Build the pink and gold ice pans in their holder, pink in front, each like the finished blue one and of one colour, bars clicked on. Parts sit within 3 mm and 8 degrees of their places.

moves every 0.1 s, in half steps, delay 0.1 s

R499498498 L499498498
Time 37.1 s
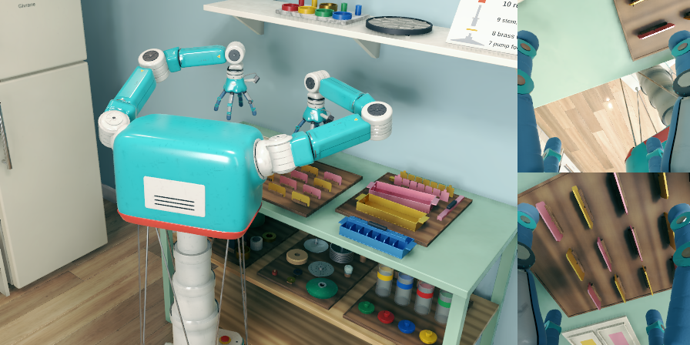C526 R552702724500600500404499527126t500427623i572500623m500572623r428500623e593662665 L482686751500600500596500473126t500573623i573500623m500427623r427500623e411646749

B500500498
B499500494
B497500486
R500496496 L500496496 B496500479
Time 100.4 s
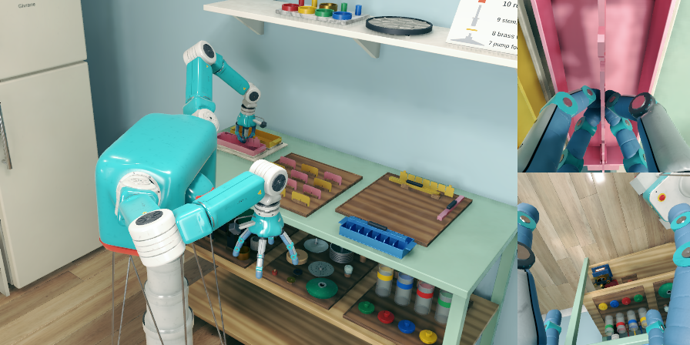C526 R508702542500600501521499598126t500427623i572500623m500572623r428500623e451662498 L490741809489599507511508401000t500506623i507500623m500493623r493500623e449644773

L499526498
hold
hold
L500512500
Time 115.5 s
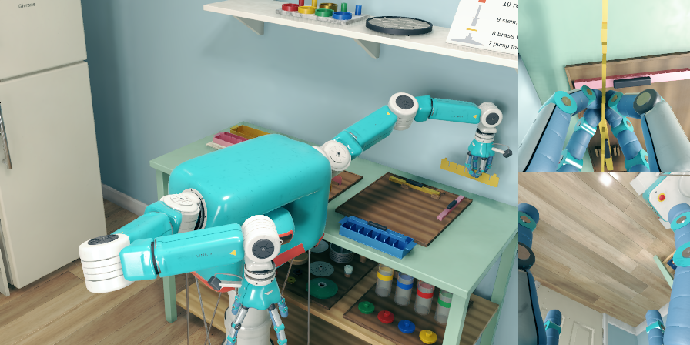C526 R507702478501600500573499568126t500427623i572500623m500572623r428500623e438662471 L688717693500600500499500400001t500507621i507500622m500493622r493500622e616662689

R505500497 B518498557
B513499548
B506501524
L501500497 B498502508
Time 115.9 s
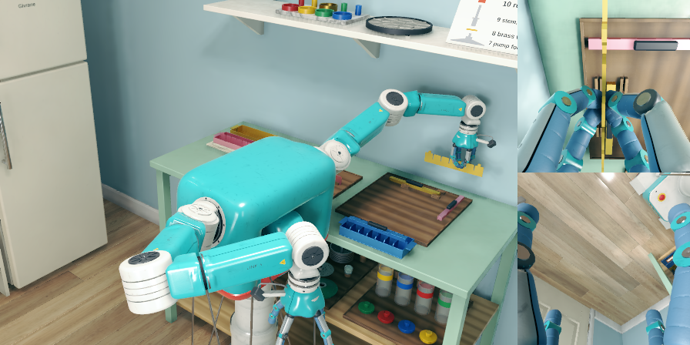C526 R527702474500600500564499577126t500427623i572500623m500572623r428500623e456662460 L679717710500600500512500401001t500507621i507500622m500493622r493500622e608661697

R494496501 L498498497 B489503506
Lt500483488i473499478r528499478 B481503507
L496496505 B473503510
B466503514
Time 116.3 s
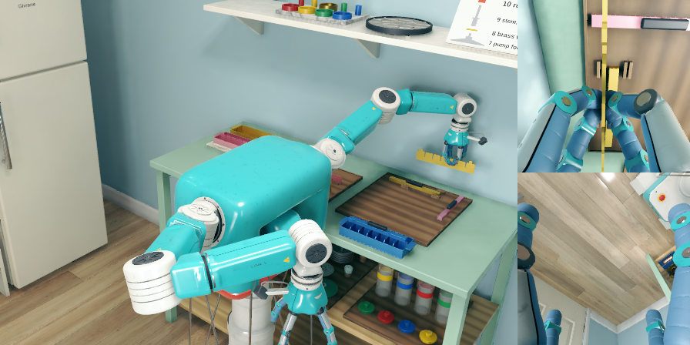C526 R524702478500600500563499578126t500427623i572500623m500572623r428500623e452662465 L673717716500600500513500401001t500507621i507500622m500493622r493500622e600662704

B459503519
R498498504 L496496505 B452503525
B445502530
B440501536
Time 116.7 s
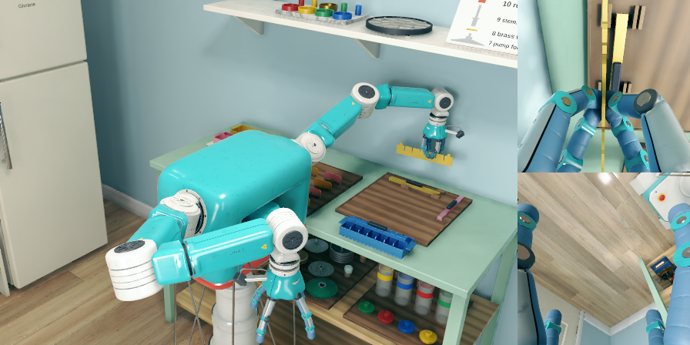C526 R512703490500600500561499580126t500427623i572500623m500572623r428500623e440662476 L654717733500600500516501401001t500507621i507500622m500493622r493500622e580662719

B437501539
B434501541
L498498501 B431500544
L495496503 B430500546
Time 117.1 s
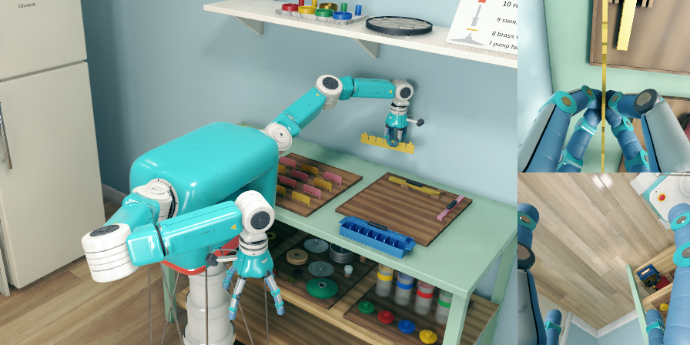C526 R496703508500600501555499583126t500427623i572500623m500572623r428500623e425662489 L623717759500600500522501403001t500507621i507500622m500493622r493500622e549662742

R498496501 B430500545
B431499546
B433499545
B436499542
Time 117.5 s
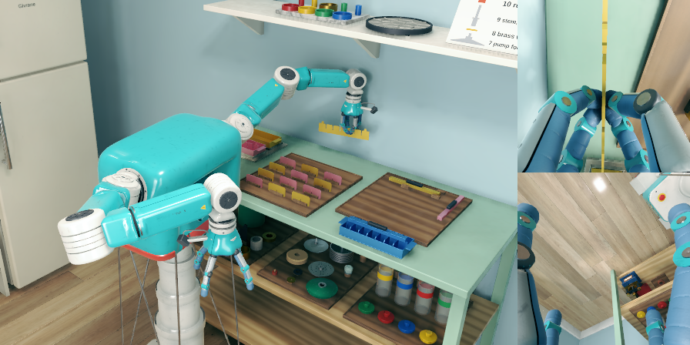C526 R479702528500600500548499587126t500427623i572500623m500572623r428500623e410662503 L585717788500600500530500405001t500507621i507500622m500493622r493500622e513661764

B439499541
R500498500 B444499540
B449499537
Lt500483489i473499478m500527478r528499477 B455499534
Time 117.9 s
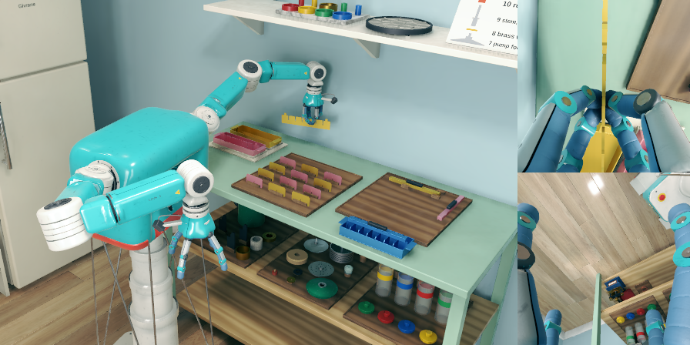C526 R465702541501600500543499590126t500427623i572500623m500572623r428500623e400662511 L555717807500600500536500407001t500507621i507500622m500493622r493500622e490661777

B462499531
L502498499 B469500528
B476500524
B484500522
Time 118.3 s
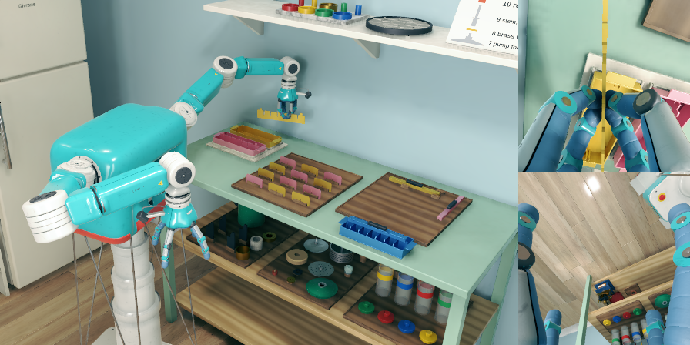C526 R455702551501600500539499592126t500427623i572500623m500572623r428500623e391662517 L532717821500600500540500408001t500507622i507500622m500493622r493500622e468661787

R497498499 L500496500
L503498498
Li473499478r528499477
Li473499478r528499477
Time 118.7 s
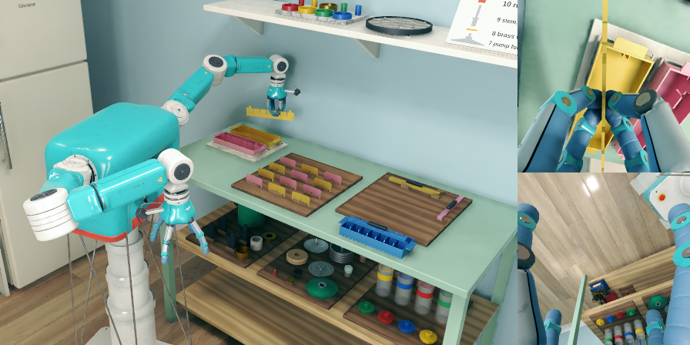C526 R456703554500600500535499594126t500427623i572500623m500572623r428500623e392662518 L523717827500600500543500410001t500507622i507500622m500493622r493500622e460662791

Li473499478r528499477
Li473499478r528499477
Li473499478r528499477
Li473499478r528499477
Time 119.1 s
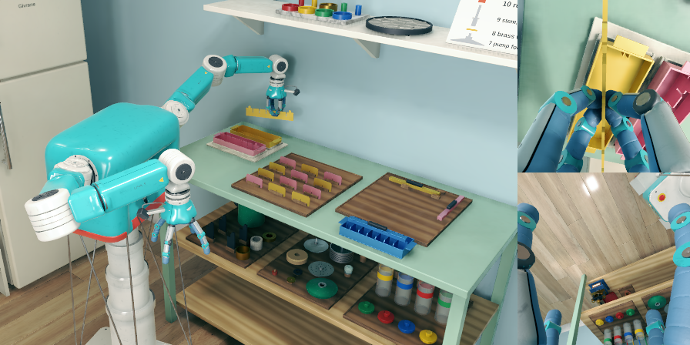C526 R455702554500600500535499594126t500427623i572500623m500572623r428500623e393662518 L523717827500600500544500410001t500507622i507500622m500493622r493500622e460662791

Li473499478r528499477
Li473499478r528499477
Li473499478r528499477 B500500500
L489504502500506500500i473499478r528499477
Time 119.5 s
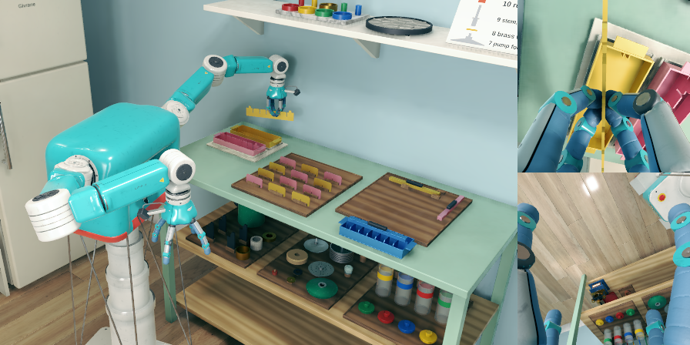C526 R455702554500600500535499594126t500427623i572500623m500572623r428500623e393662518 L523717827500600500544500410001t500507622i507500622m500493622r493500622e460662791

L475510508500514500500i473499478r528499477
L459518513500522500500i473499478r528499477
L449526516500530500500i473499478r528499477
L443536518500532500500i473499478r528499477
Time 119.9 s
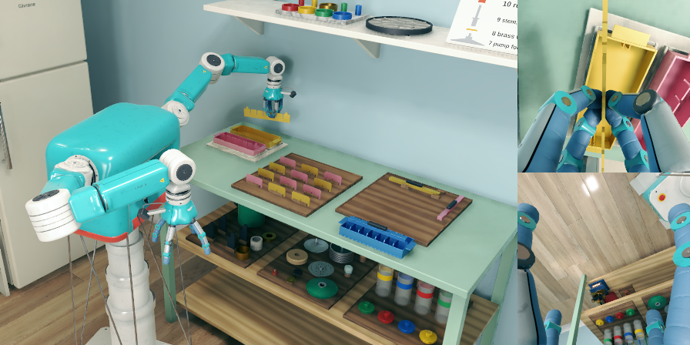C526 R455702554500600500535499594126t500427623i572500623m500572623r428500623e393662518 L516721829500600501532501405001t500507622i507500622m500493622r493500622e454657792

L443546518497532499500i473499478r528499477
L459548513498524501500i473498478r528499477
L478544506500512500500i473498478r528498477
L491528501i473498478r528498477
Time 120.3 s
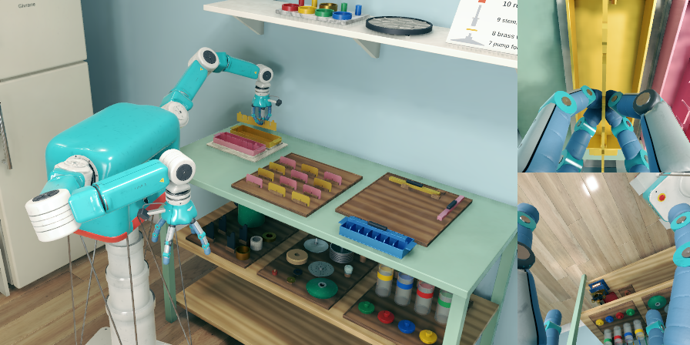C526 R455702554500600500535499594126t500427623i572500623m500572623r428500623e393662518 L507730832500600500513500401001t500507622i507500622m500493622r493500622e450655793

Li473498478r528498477
Li473498478r528498477
Li473498478r528498477
Li473498478r528498477
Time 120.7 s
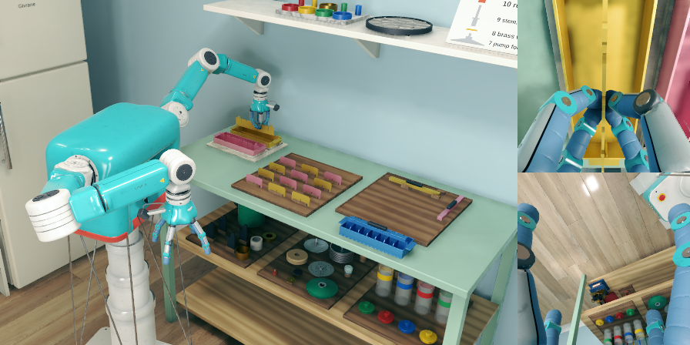C526 R455702554500600500535499594126t500427623i572500623m500572623r428500623e393662518 L506734832500600500511500401001t500507622i507500622m500493622r493500622e450655793

L502496499495500496500i473498478r528498477
L504494495490500492500t500484489i473498478r528498477
L504504495491500493500i473498478r528498477
L501516497i473498478r528498477
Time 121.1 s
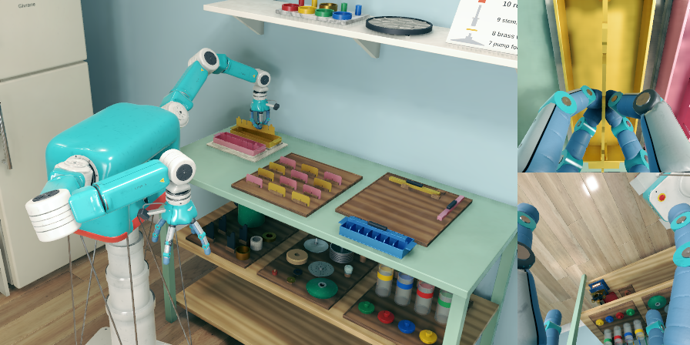C526 R455702554500600500535499594126t500427623i572500623m500572623r428500623e393662518 L507733831504600496511495401001t500507622i507500622m500493622r493500622e450656793

L497520502i473498478r528498477
L493512504i473498478r528498477
L497510502503500505500i473498478r528498477
L500514500508500509500i473498478r528498477
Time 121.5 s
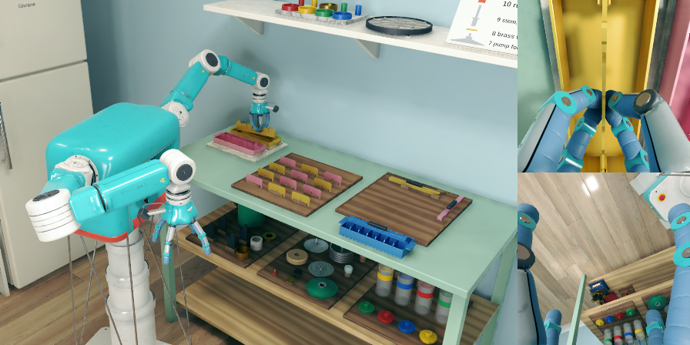C526 R455702554500600500535499594126t500427623i572500623m500572623r428500623e393662518 L506737831504600495511494401001t500507622i507500622m500493622r493500622e452657793

L502518499508500509500i473498478r528498477
L501518497507500508500i473498478r528498477
L502522496i473498478r528498477
L502524496501500502500i473498478r528498477
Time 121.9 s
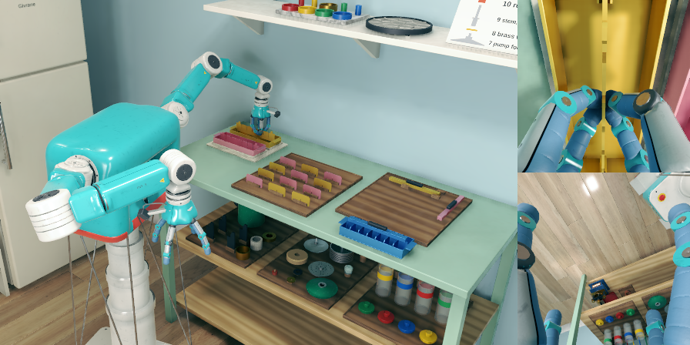C526 R455702554500600500535499594126t500427623i572500623m500572623r428500623e393662518 L507742831497600500511501401001t500507622i507500622m500493622r493500622e454660793

L502514499501500502500i473498478r528498477
Li473498478r528498477
L500498500i473498478r528498477
Li473498478r528498477
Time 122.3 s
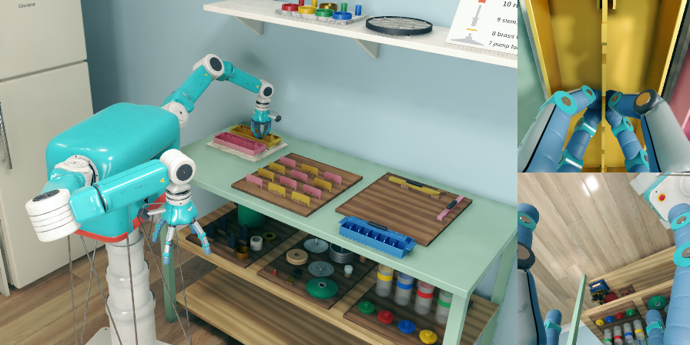C526 R455702554500600501535499594126t500427623i572500623m500572623r428500623e393662518 L507745830496600501511501401001t500507622i507500622m500493622r493500622e455661793

Lt500486491i476498482m500524482r525498481
Lt500494497i489499494m500511494r511499494
L500496500t500501500i501500500m500499500r499500500
L500494500t500502500i502500500m500498500r498500500
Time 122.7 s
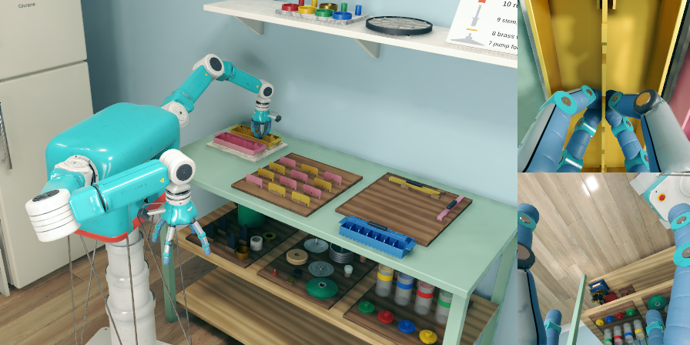C526 R455702554500600500535499594126t500427623i572500623m500572623r428500623e393662518 L507745830496600501511501401001t500507622i507500622m500493622r493500622e455661793

L500492500t500503500i503500500m500497500r497500500
L498482501t500503499i503500499m500497499r497500499
L498470501t500503500i503500500m500497500r497500500
L501458497r497500500
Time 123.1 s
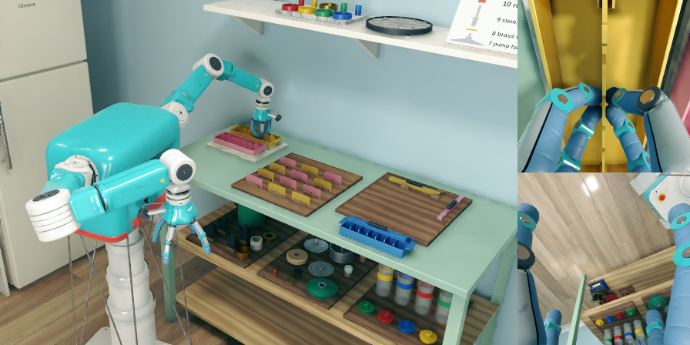C526 R455702554500600500535499594126t500427623i572500623m500572623r428500623e393662518 L507743831496600501511501401008t500511622i510500622m500489622r489500622e454660793

L502448492t500502500i503500500m500497500
L512454465t500502501i503500501m500497501r498500501
L526466434499500498500t500502501r498500501
L536480411t500502501i502500501m500498501
